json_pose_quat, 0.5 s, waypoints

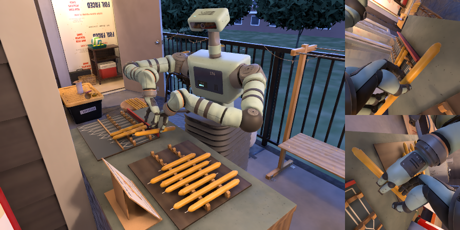R 524 -15 991, 33 -29 -90, 10 96 -27, 29, tips 12 19 105, 18 60 106, 4 60 106. L 487 3 945, 34 -3 -94, 2 100 -3, 15, tips 13 -26 104, 17 -53 105, 4 -53 106. Base. Camera 1080 711 1468, -63 -64 -44, -70 71 -4
{"right": {"position": [0.524, -0.015, 0.991], "rotation": [0.171, 0.025, 0.974, -0.144], "gripper": 0.029, "thumb": [0.012, 0.019, 0.105], "index": [0.018, 0.060, 0.106], "middle": [0.004, 0.060, 0.106]}, "left": {"position": [0.487, 0.003, 0.945], "rotation": [0.172, 0.006, 0.985, -0.014], "gripper": 0.015, "thumb": [0.013, -0.026, 0.104], "index": [0.017, -0.053, 0.105], "middle": [0.004, -0.053, 0.106]}, "base": [0.000, 0.000, 0.000]}

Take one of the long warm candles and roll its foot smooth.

{"right": {"position": [0.522, -0.005, 0.986], "gripper": 0.028}, "left": {"position": [0.482, -0.015, 0.941], "rotation": [0.185, 0.000, 0.982, -0.036], "gripper": 0.000, "thumb": [0.014, -0.044, 0.098], "index": [0.017, -0.042, 0.101], "middle": [0.004, -0.045, 0.103]}}
